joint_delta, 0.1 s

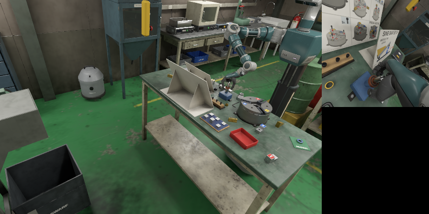R joints 92 33 -123 116 -121 93 -27, 457 -147 920, -1 1 -100, 46 -89 -1, 46, tips 15 16 125, 24 77 126, 6 78 126, -10 40 66, -22 39 60. Torso joints 779. Base. Camera 1560 752 1618, -41 -71 -58, -89 46 6

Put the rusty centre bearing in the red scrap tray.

R500500500500500500500488t501506500i500494500m501494500l500500500 B500500500
